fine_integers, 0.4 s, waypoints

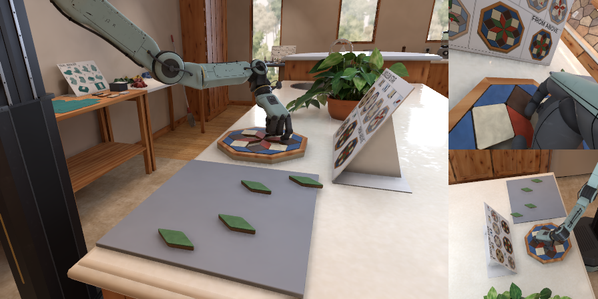R 668 315 942, 0 0 -100, 60 -80 0, 23, tips 23 27 129, 22 85 130, 8 55 76, -13 51 67. Base. Camera 692 -722 1297, -20 91 -36, 98 20 -3
66838,31532,94206,-29804,-9929,-56,2328,2277,2721,12896,2241,8463,13047,786,5456,7568,-1349,5143,6734,0,0,0

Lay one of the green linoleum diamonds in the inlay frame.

66140,29110,96124,-29815,-9862,49,2554,2277,2571,12896,2242,8760,13095,786,5239,8511,-1347,4818,7518,-5,0,-7
